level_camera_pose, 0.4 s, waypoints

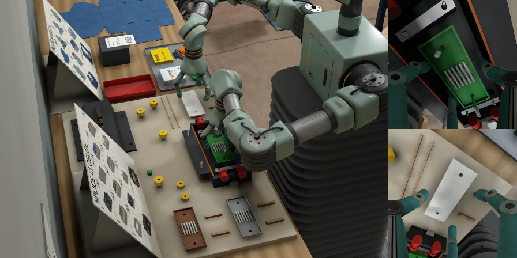R -27 1213 1727, 0 100 0, 97 0 26, 90, tips 0 -53 147, 46 27 147, -46 27 146. L 65 1232 1454, -2 100 -1, -97 -2 -26, 88, tips 0 56 147, 43 -25 146, -43 -25 146. Base. Camera 1291, -2 62 78, 100 2 0
R493803682500600500597500526090t500500500i500500500m500500500 L516808614498600499403498474088t500500500i500500500m500500500 B500500500

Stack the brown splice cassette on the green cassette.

R493803682500600500597500526091m499500500 L516805614498600499403498474090t500497500i503499500m496499501
